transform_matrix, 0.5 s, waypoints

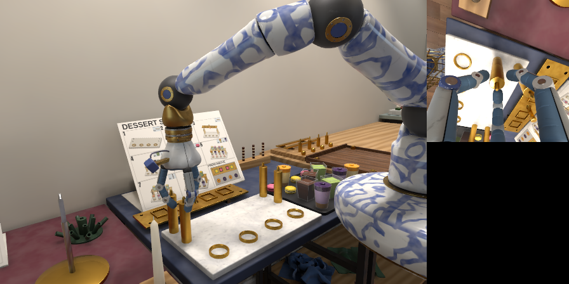R 394 439 118, 0 -1 -100, 98 -20 0, 32, tips 0 -24 146, 21 12 146, -21 12 146. Base. Camera -152 753 399, 78 -58 -22, -61 -79 -4
matrix: 0.198 0.980 0.000 0.394 0.980 -0.198 -0.005 0.439 -0.005 0.001 -1.000 0.118; gripper: 0.032; thumb: 0.000 -0.024 0.146; index: 0.021 0.012 0.146; middle: -0.021 0.012 0.146
base: 0.000 0.000 0.000

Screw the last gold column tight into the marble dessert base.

matrix: -0.777 0.630 0.001 0.393 0.630 0.777 -0.007 0.439 -0.005 -0.005 -1.000 0.118
